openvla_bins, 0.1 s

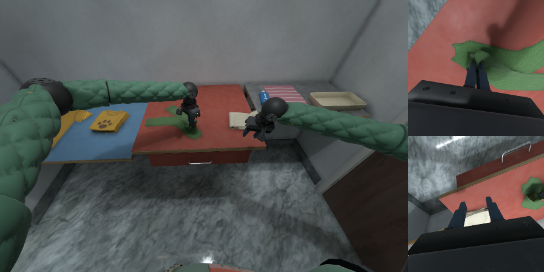R 221 -6 752, -16 44 89, -98 -13 -11, 45. L -72 -72 907, 0 70 72, -65 -54 53, 5. Base. Head -3 45. Camera 810, 0 -70 -71

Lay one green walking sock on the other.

128 128 128 128 128 128 103 132 139 133 128 128 128 14 128 128 128 128 128
